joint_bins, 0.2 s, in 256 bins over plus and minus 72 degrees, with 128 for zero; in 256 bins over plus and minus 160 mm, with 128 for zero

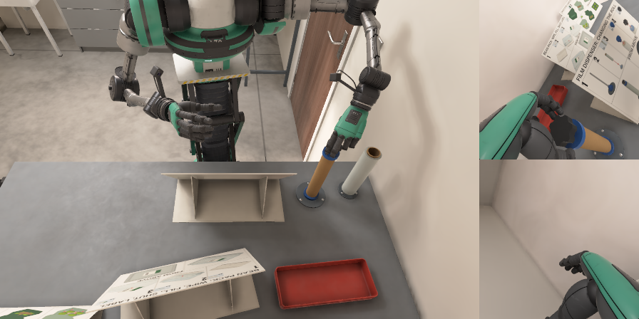R joints -3 26 -10 131 -123 11 -131, 449 -79 489, 36 93 11, 84 -38 39, 96, tips 15 -12 123, 21 106 124, 4 106 125, -13 107 122, -28 104 102. L joints 107 73 -114 99 110 -48 -30, 488 298 317, 0 2 -100, -68 73 1, 57, tips 15 -10 124, 24 -83 125, 6 -83 125, -10 -40 66, -21 -39 60. Torso joints 455. Base. Camera 956 -162 987, -57 18 -80, 25 97 4

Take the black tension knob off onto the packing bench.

128 129 128 128 128 127 129 255 128 128 128 128 128 128 128 128 128 128 128 128 128 128 128 114 118 143 109 148 105 80 153 128 128 128 128 128 128 128 128 128 128 128 128 128 128 128 129 128 128 128
